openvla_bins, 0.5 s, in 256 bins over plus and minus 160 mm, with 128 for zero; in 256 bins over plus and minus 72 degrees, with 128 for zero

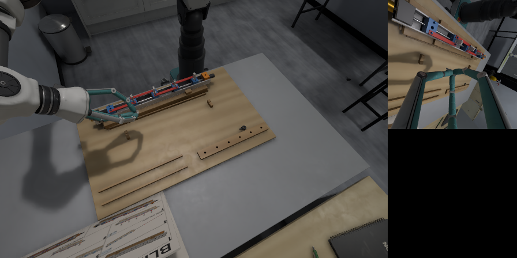R -185 -48 578, 56 5 83, 74 -48 -47, 2, tips 0 -4 199, 6 3 199, -10 5 198. Base. Camera 607, 3 -49 -87

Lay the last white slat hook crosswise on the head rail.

65 109 150 130 161 106 0 128 128 128 128 128 128 128 128 128 128 128 128
